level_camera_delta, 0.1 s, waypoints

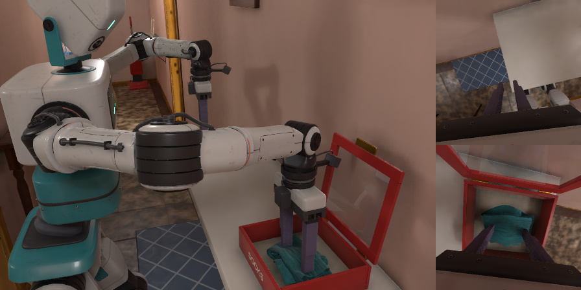R 149 521 623, 2 100 -5, 29 -5 -96, 80. L -63 434 1175, 0 100 0, 15 0 -99, 28. Base. Camera 566, -1 39 92, 100 4 0

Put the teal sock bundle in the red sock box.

R501462499500501501500 L500500500500500500500 B500500500
